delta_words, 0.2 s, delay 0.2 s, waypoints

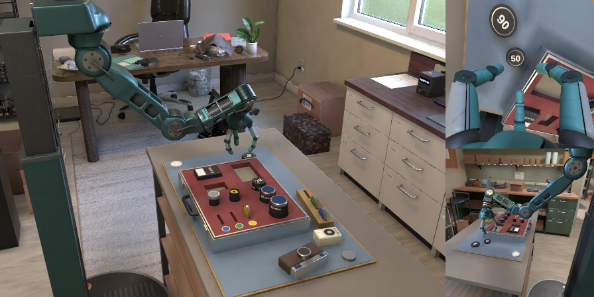R 54 783 1558, 0 100 0, 23 0 -97, 65, tips 0 -41 153, 35 20 152, -35 20 153. Base. Camera 885, -1 45 89, 100 1 0

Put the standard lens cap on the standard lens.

R right 1 down 35 away 13 ccw 3 close 1t500500500i500500500m500500500 B500500500
